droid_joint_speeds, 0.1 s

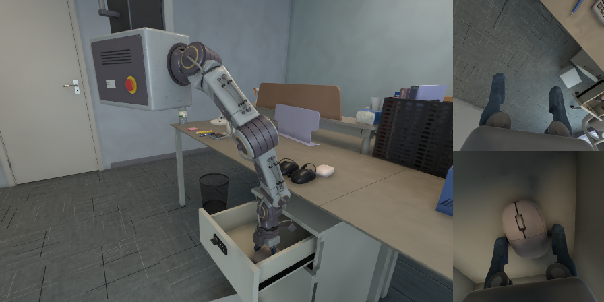R joints 162 127 -35 69 27 16 -92, 112 -419 508, 0 1 -100, -39 -92 -1, 72. L joints 145 10 -20 104 -5 -40 -19, 388 354 925, 0 0 -100, 0 -100 0, 72. Torso joints 431. Base. Camera -463 -677 1073, 77 56 -31, 59 -81 0

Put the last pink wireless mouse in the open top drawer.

[-0.24, -0.28, 0.12, 0.48, 0.05, 0.11, 0.25, 0.00, 0.00, 0.00, 0.00, 0.00, 0.00, 0.00, 0.00, 0.00, 0.001, 0.000, 0.000, 0.00]
